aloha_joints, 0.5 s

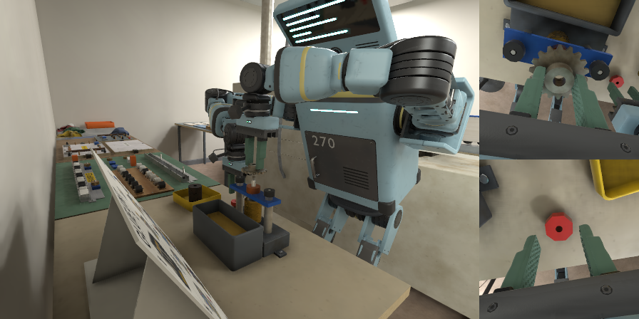R joints 120 44 -114 122 85 -71 78, 398 -183 51, 0 0 -100, 1 -100 0, 45. L joints 127 12 -94 90 -76 88 -103, 472 -2 209, 1 -2 -100, 1 -100 2, 31. Torso joints 447. Base. Camera 874 472 369, -58 -78 -24, -80 59 2
[2.210, 0.218, -1.648, 1.569, -1.323, 1.531, -1.792, 0.29, 2.093, 0.763, -1.983, 2.135, 1.490, -1.247, 1.356, 0.41, 0.447, 0.000, 0.000, 0.000]

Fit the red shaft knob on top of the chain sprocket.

[2.191, 0.220, -1.658, 1.583, -1.342, 1.514, -1.791, 0.20, 2.026, 0.750, -2.000, 2.108, 1.420, -1.215, 1.516, 0.41, 0.447, 0.000, 0.000, 0.000]
